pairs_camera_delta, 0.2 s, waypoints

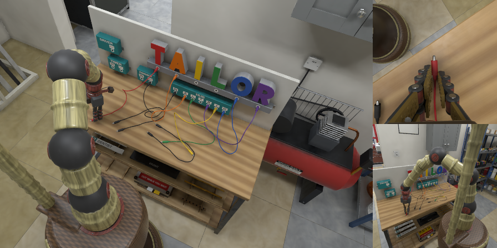R -463 -40 1364, -19 62 76, -56 -71 43, 11. Base. Camera 1164, 9 -57 -82

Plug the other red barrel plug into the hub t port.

position x=+4 y=-28 z=-41 rotation rx=-0.7 ry=+3.8 rz=+5.4 grip=-10 | base forward=+0 left=+0 turn_left=+0.0
